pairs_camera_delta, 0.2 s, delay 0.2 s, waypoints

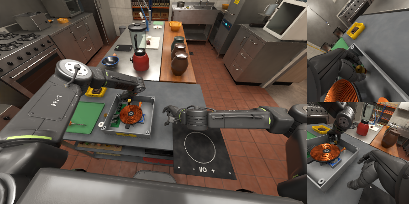R 59 82 536, -43 57 69, -6 -79 61, 40, tips 12 3 105, 13 75 105, 5 36 62, -8 34 55, -17 33 50. L -173 -12 726, 0 62 78, 97 18 -14, 26, tips 13 -19 105, 20 -57 106, 5 -58 106, -8 -34 55, -18 -33 50. Base. Head 6 51. Camera 624, 0 -62 -78

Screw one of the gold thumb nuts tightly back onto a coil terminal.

R: position x=+0 y=+0 z=+0 rotation rx=-0.1 ry=+0.1 rz=+0.3 grip=-1 thumb thumb_x=+0 thumb_y=+1 thumb_z=+0 index index_x=+0 index_y=+0 index_z=+0 middle middle_x=+0 middle_y=+0 middle_z=-1 ring ring_x=+1 ring_y=+0 ring_z=+0 little little_x=+0 little_y=+0 little_z=+0 | L: position x=+0 y=+0 z=-1 grip=-15 thumb thumb_x=+1 thumb_y=-15 thumb_z=-4 index index_x=-1 index_y=+7 index_z=-2 middle middle_x=+0 middle_y=+7 middle_z=-3 ring ring_x=+0 ring_y=+0 ring_z=-3 little little_x=+1 little_y=+0 little_z=-2 | base forward=+0 left=+0 turn_left=+0.0
